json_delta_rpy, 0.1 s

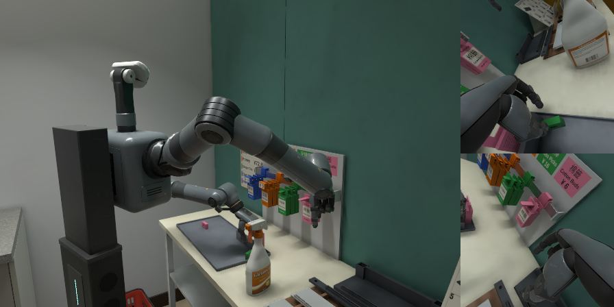R 398 -545 260, -1 0 -100, 99 17 -1, 43, tips 16 6 124, 27 86 125, 6 44 74, -13 40 67. L 423 -244 76, 0 -5 -100, -27 96 -5, 14, tips 17 -25 124, 25 -67 125, 6 -44 75, -13 -40 67. Base. Camera -525 -975 667, 74 65 -18, 66 -75 -2

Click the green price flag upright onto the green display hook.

{"right": {"grip": 0.45}, "left": {"position": {"x": 0.6, "y": 0.3, "z": -0.1}}}
